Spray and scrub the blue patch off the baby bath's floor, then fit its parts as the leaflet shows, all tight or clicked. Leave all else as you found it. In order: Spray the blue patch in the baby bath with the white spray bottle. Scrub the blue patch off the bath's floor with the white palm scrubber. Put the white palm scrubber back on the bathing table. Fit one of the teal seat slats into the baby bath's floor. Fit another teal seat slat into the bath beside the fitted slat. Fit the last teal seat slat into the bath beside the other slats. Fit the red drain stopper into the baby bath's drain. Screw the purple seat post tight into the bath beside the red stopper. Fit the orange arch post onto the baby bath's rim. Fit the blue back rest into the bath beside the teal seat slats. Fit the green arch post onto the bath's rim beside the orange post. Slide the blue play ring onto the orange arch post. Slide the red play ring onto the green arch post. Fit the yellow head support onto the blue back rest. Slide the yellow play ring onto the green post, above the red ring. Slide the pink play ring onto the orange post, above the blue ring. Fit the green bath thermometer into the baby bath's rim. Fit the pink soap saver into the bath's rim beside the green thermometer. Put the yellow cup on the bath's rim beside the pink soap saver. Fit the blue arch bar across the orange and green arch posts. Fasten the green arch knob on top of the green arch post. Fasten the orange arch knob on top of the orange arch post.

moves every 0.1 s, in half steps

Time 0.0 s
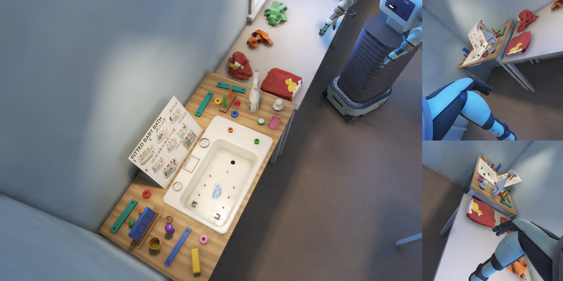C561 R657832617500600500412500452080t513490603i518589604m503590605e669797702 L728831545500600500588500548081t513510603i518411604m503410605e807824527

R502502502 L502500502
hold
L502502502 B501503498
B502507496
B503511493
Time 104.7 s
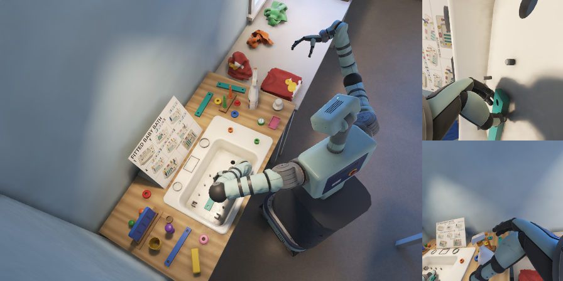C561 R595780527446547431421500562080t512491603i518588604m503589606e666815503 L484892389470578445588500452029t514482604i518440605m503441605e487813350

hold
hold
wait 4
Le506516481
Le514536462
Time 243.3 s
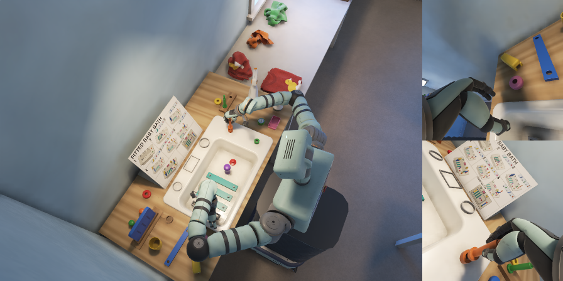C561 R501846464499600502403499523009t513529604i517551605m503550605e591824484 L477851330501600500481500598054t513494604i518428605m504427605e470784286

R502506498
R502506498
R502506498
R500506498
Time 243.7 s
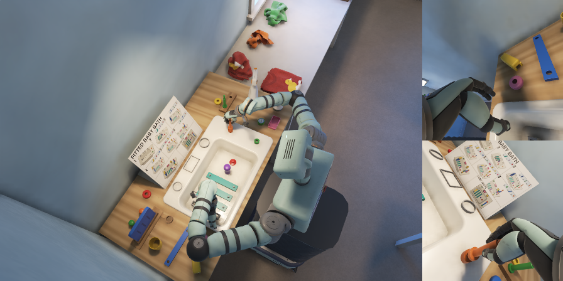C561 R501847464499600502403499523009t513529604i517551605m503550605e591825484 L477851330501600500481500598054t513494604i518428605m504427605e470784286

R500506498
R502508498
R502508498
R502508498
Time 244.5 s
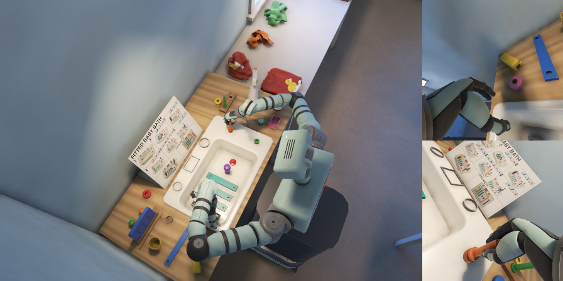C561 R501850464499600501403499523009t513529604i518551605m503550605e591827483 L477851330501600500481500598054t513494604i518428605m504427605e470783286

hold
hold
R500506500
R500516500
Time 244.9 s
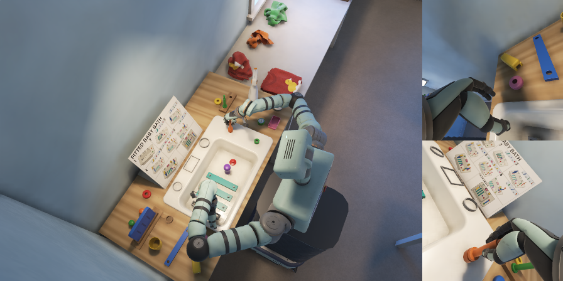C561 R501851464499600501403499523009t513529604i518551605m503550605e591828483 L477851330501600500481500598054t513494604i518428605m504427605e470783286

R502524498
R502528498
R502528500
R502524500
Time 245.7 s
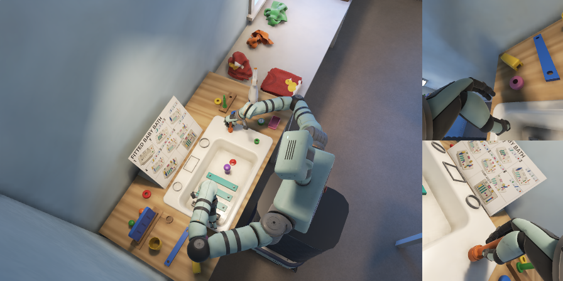C561 R501856464499600502403498523008t513529604i518550605m503550605e592831482 L477851329501600500481500598054t513494604i518428605m504427605e470784286

R502528502
R502528500
hold
hold
R504520501 L500506508500490500500t500495500i500505500m500504500
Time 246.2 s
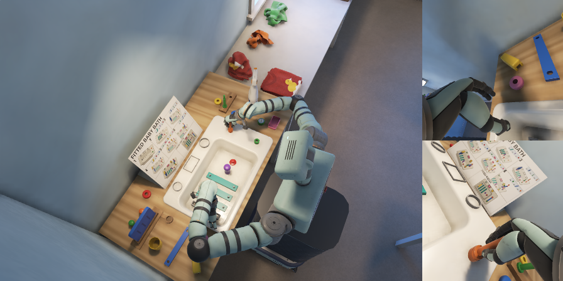C561 R501856464499600501403499523009t513528605i518550605m503549605e592831482 L477851329501600500480500598054t513494604i518428605m504427605e470784286

R504512501t501507498i500497499m500499499 L503510513500480500500m500505500
R502510500t500502500i500499500m500499500 L506512518500472500500t500495500i500505500
R504510501t500499500i500501500m500501500 L508514520500466500500t500495500i500505500m500505500
Rt500499500 L508516518500464500500t500496500m500504500
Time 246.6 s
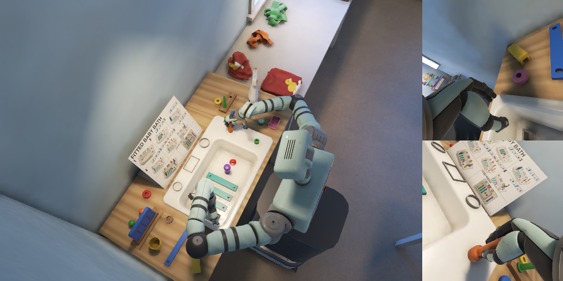C561 R501856464499600501403499523011t513527605i518551605m503550605e592831482 L478854333501600500458500591042t513488604i518434605m504433605e469785289

Rt500498500i500502500m500502500 L508516518500464500500i500502500m500501500
Rt500498500i500503500m500503500 L508516518500464500500t500491499i500506499m500503500
R504504501t500494500i500506500m500507500 L508518520500464500500t500499500i500502500m500501500
R504482501t500493500i500507500m500508500 L508518520500464500500t500491499i500507499m500504500
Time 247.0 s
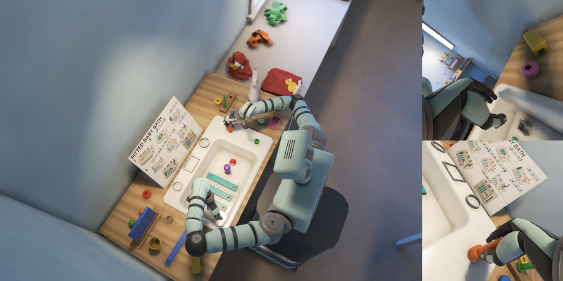C561 R501856464500600501403499523019t513523605i518555605m503554605e592831482 L479858338501600500434501575033t513482604i518439605m504436605e468788291

R502452498i500506500 L508516518502462500500t500503500i500498500m500501500
R501420494t500497500 L508516518502464502500
R502408482500496500500 L507518516500464500500
R501430449500484500500 L509518516500464500500
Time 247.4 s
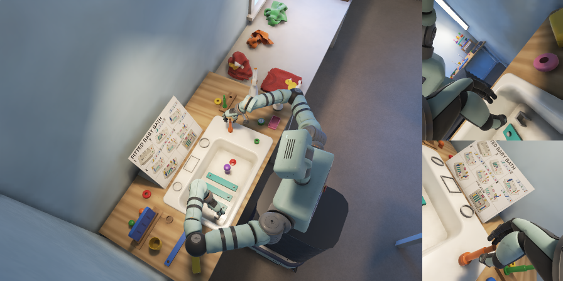C561 R501838461499600502402499520028t513519605i518559605m503559605e589821485 L481861342501600500416500554035t513484604i518437605m504437605e467791291

R500460416500474500500 L506518518502464500500
R499482400498468498500e447500491 L506518518502464500500
R498492393498466498500e442508485 L508518518500464500500
R499496391498468500500e438506483 L508518518500464500500
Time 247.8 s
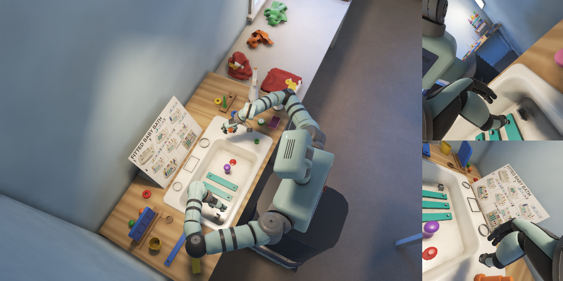C561 R500834439500600502400500496028t513519605i518559605m503559605e579819483 L482865347500600500404500528036t513485604i518437605m504437605e467794290

R498498393498468500500e435504478 L508516518502462500500
R498500393498466500500e432508473 L508516518502464500500
R500504394500466500500e431510467 L506518518500464500500
R500516396500466500500e435520461 L506518518500464500500
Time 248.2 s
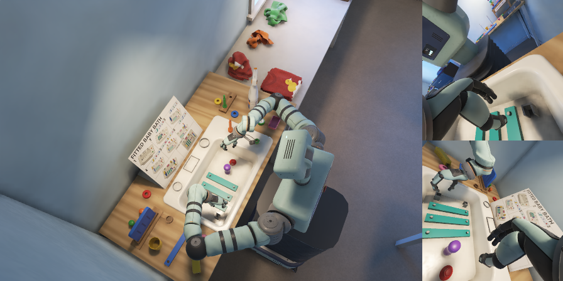C561 R500834418500600502403501474028t513519605i518559605m503559605e564820478 L483868350500600500400500503036t513485604i518437605m504437605e467796288

R499528400498464500500e442534455 L508516518502464500500
R500546406498464500500 L505512515502464500500
R500560414498464502500 L499504512500464500500
R501574427498466502500 L492494507500462500500
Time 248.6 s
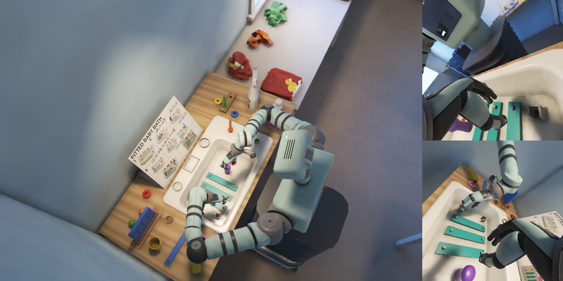C561 R499846395500600501416500445028t513519605i518559605m503559605e553830467 L483870354500600500404500472036t513485604i518437605m504437605e468797286

R501582437498468500500 L485484501500464500500
R501586439498466500500e501574449 L478474495502464500500
R500586441498468500500e505570448 L472464490502464500500e515470466
R501576447500472500500e506554454 L465454484500464500500
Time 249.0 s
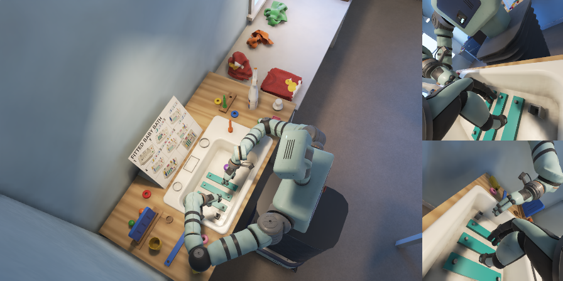C561 R499862383501600500430501428028t513519605i518559605m503559605e553846456 L478864353500600501414500449036t513485604i518437605m504437605e471793278

R503560458500478502500e506536464 L459446481500464500500
R503534476498488502500 L456442478500464500500
R503512495 L458444479500466500500
R503502503500500500500 L474466488500480500500
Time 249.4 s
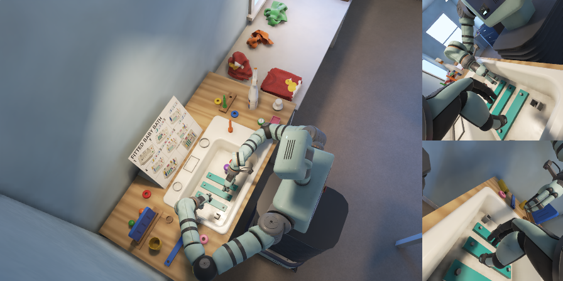C561 R499871377500600500438500421028t513519605i518559605m503559605e554851451 L468851348500600501431500427036t513485604i518437605m504437605e477786270

hold
hold
hold
L504500501
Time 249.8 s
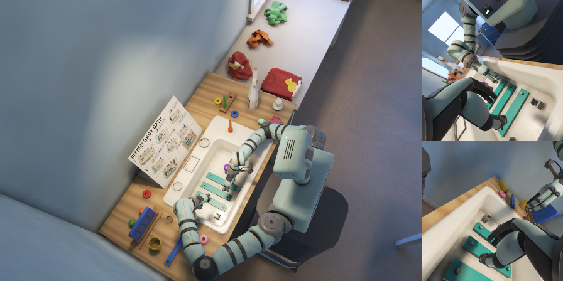C561 R499870377500600500438500421028t513519605i518559605m503559605e554851451 L467850348500600501433500426036t513485604i518437605m504437605e478785269

hold
R502498500 L491486494500490500500
R500494500 L471460482498476502500
R500494498500500502500 L460442475498466502500
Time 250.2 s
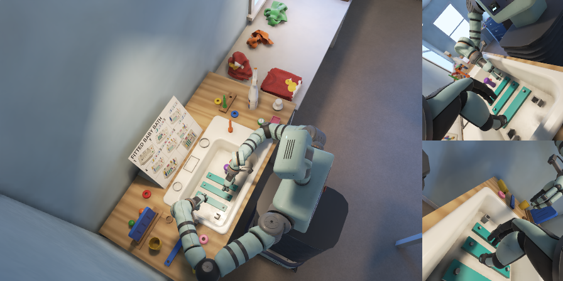C561 R498869377500600500438500421028t513519605i518559605m503559605e553850451 L462844345499600500443499418036t513485604i518437605m504437605e480784267

L456436476500462500500
L454436478500464500500
L452438477500464500500
L452438477500464500500
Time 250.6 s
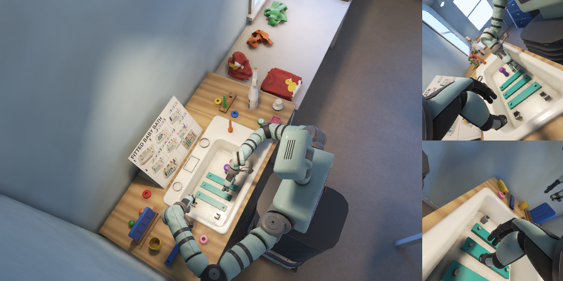C561 R498869377500600500438500421028t513519605i518559605m503559605e553850451 L451829340500600500469500405036t513485604i518437605m504437605e485779262

L454438476500464502500
L456438476500464502500
L456438478500464500500
L454438478500464500500
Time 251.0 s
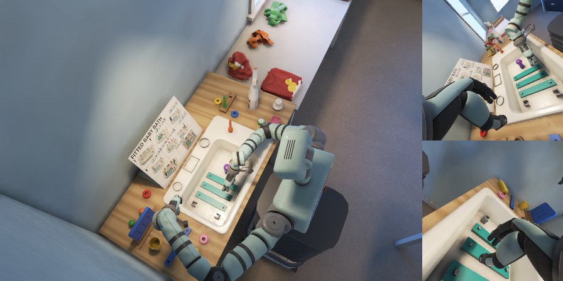C561 R498869377500600500438500421028t513519605i518559605m503559605e553850451 L442817335500600500493500400036t513485604i518437605m504437605e488777260

L452438477500462502500e503482507
L454438478500462502500e500480510
L454438476500464502500
L454444478500464502500
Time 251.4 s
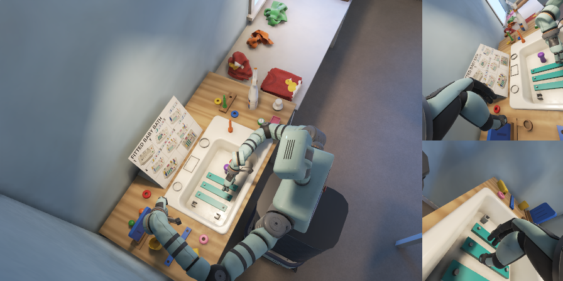C561 R498869377500600500438500421028t513519605i518559605m503559605e553850451 L429801329500600500525500403036t513485604i518437605m504437605e488773261

L453454480500464500500
L452470484500464500500
L450488485500464502500
L447508489500464502500
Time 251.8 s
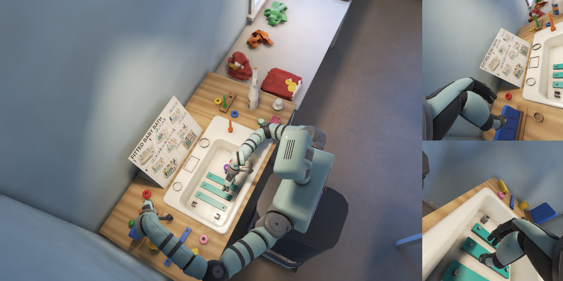C561 R498869377500600500438500421028t513519605i518559605m503559605e553850451 L417795325500600500551500414036t513485604i518437605m504437605e486771264

L444530492500464502500
L444550496498462502500
L443568498498462502500
L441580500500464502500e476512528
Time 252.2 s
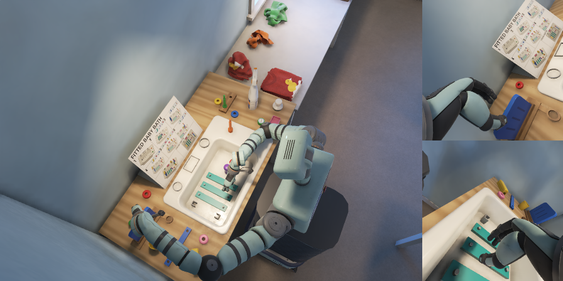C561 R498869377500600500438500421028t513519605i518559605m503559605e553850451 L403807324501600500573499432036t513485604i518437605m504437605e482773269

L440586502500464502500
L446582503500466502500
L454574503500472502500
L469552502499480504500
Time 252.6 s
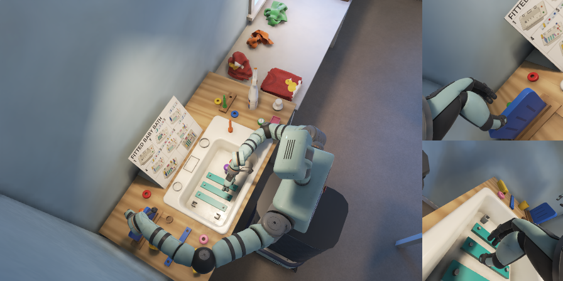C561 R498869377500600500438500421028t513519605i518559605m503559605e553850451 L391823324501600500587499451036t513485604i518437605m504437605e476777276

L489524502
hold
hold
L504502501
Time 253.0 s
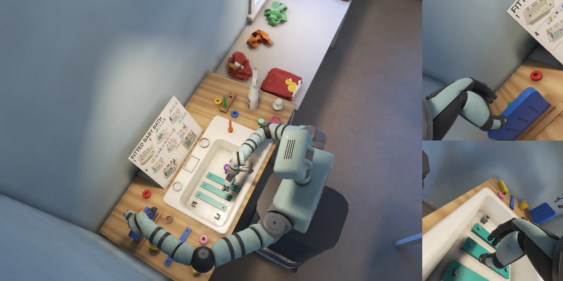C561 R498869377500600500438500421028t513519605i518559605m503559605e553850451 L391825324499600500588500453036t513485604i518437605m504437605e475778277

hold
hold
hold
hold
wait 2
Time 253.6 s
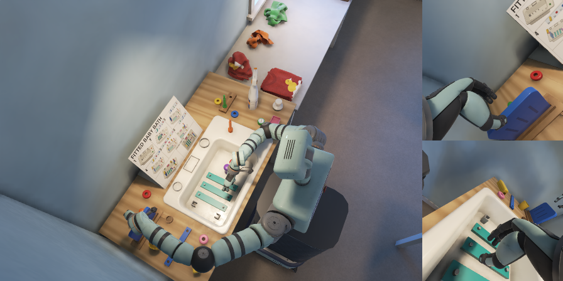C561 R498869377500600500438500421028t513519605i518559605m503559605e553850451 L390825324499600500588500453036t513485604i518437605m504437605e475778277

R503502503 L505498503
hold
hold
hold
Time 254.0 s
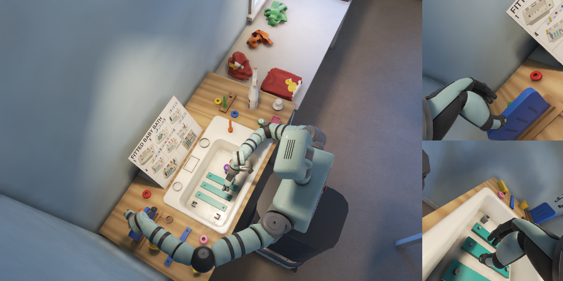C561 R498869377500600500438500421028t513519605i518559605m503559605e553850451 L391825324499600500588500453036t513485604i518437605m504437605e475778277

L504520501
L504542501500500498500
L502554500
L502558500
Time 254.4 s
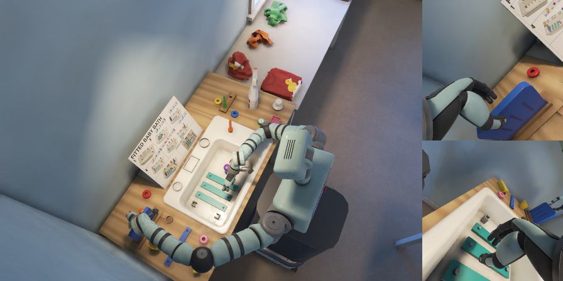C561 R498869377500600500438500421028t513519605i518559605m503559605e553850451 L391834324500600500588500453036t513485604i518437605m504437605e474781277

L504560501
L506560501t500498500i500502500m500502500e492518509
L504552501t500495500i500504500m500504500e492514510
L504538501
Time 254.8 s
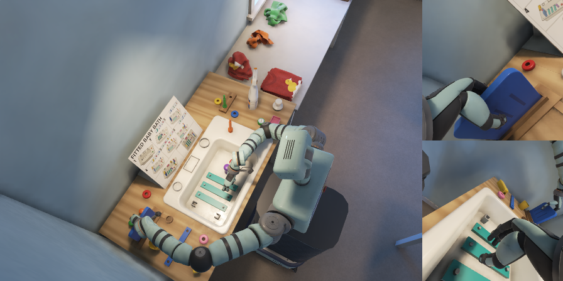C561 R498869377500600500438500421028t513519605i518559605m503559605e553851451 L391846324500600500588499453031t513482604i518439605m504439605e473785277

L504520501i500503500m500504500
L504506501t500497500i500504500m500504500
Lm500504500
Lt500497500i500503500m500504500
